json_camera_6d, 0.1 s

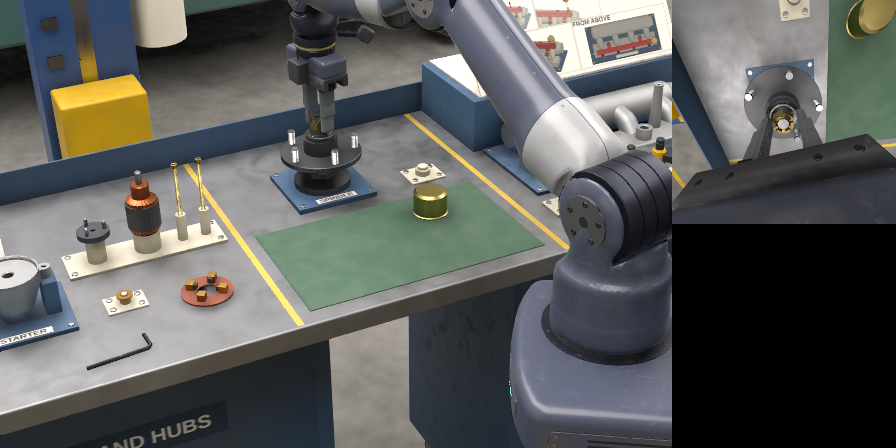R -27 -172 1839, 4 86 51, 54 41 -73, 36. Base. Camera 910, -4 -86 -51
{"arm": {"position": [-0.027, -0.172, 1.839], "rotation": [0.838, -0.307, 0.452, 0.545, 0.406, -0.734], "gripper": 0.036}, "base": [0.000, 0.000, 0.000]}

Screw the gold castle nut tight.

{"arm": {"position": [-0.027, -0.172, 1.839], "rotation": [0.510, -0.456, 0.730, 0.859, 0.228, -0.458], "gripper": 0.036}, "base": [0.000, 0.000, 0.000]}
